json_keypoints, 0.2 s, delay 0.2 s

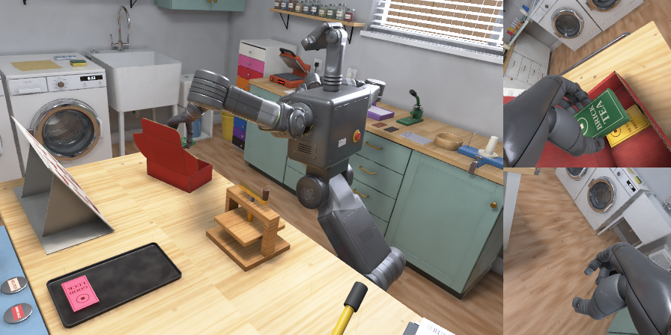R 407 -262 919, 5 1 -100, 94 34 5, 26, tips 15 19 125, 15 75 126, 6 44 74, -10 40 66, -21 39 60. L 421 363 934, -2 11 -99, -98 -19 0, 51, tips 15 -8 125, 21 -74 125, 4 -74 125, -13 -74 122, -28 -70 109. Base. Camera -630 1173 1522, 57 -68 -46, -73 -68 10
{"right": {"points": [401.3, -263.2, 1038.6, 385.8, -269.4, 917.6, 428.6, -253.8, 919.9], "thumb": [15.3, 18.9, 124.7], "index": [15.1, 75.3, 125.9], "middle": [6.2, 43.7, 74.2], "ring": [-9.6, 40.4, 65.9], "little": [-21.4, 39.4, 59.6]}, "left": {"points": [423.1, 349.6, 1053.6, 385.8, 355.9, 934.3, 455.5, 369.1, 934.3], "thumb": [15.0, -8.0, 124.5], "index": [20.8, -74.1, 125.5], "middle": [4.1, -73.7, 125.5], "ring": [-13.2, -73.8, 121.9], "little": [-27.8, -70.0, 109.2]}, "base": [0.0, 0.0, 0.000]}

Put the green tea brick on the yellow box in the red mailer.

{"right": {"points": [401.3, -263.4, 1038.4, 385.7, -269.5, 917.4, 428.7, -253.9, 919.8], "index": [15.0, 74.6, 125.4], "middle": [6.1, 43.0, 74.0], "ring": [-9.7, 40.5, 65.9], "little": [-20.9, 39.4, 59.0]}, "left": {"points": [421.4, 353.3, 1008.2, 392.0, 360.9, 888.8, 447.0, 371.3, 889.0], "thumb": [14.4, -26.8, 122.6], "index": [20.2, -65.0, 123.7], "middle": [3.8, -66.8, 123.9], "ring": [-12.9, -72.0, 121.0], "little": [-27.7, -69.8, 109.2]}}
